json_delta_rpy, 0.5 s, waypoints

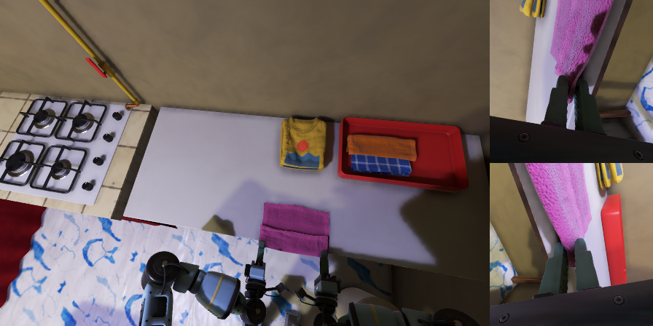R 455 -126 17, 95 0 -31, 31 -1 95, 10. L 460 93 15, 95 -2 -31, -31 1 -95, 9. Base. Camera 455 60 898, 34 15 -93, 14 -98 -11

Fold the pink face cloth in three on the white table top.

{"right": {"position": {"x": 0.0, "y": 0.0, "z": -0.1}, "rotation": {"roll": 0.0, "pitch": 0.1, "yaw": 0.0}, "grip": 0.04}, "left": {"position": {"x": 0.0, "y": -0.1, "z": 0.0}, "rotation": {"roll": 0.1, "pitch": 0.0, "yaw": 0.0}, "grip": 0.04}}
